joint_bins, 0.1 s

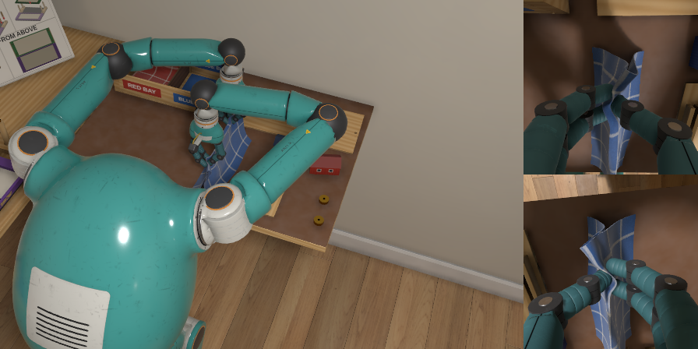R joints 121 58 -72 130 102 -89 11, 364 -76 108, 1 0 -100, 4 100 0, 0, tips 0 -7 145, 12 4 146, -12 4 146. L joints 126 26 -76 69 -82 92 -21, 537 -75 107, -1 0 -100, -3 -100 0, 0, tips 0 6 145, 12 -4 146, -12 -6 146. Torso joints 359. Base. Camera -665 -537 1349, 63 19 -75, 33 -94 4

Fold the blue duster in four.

136 133 131 127 138 125 124 1 128 128 128 128 128 128 128 128 128 134 125 130 121 131 133 126 1 128 128 128 128 128 128 128 128 128 125 128 128 128
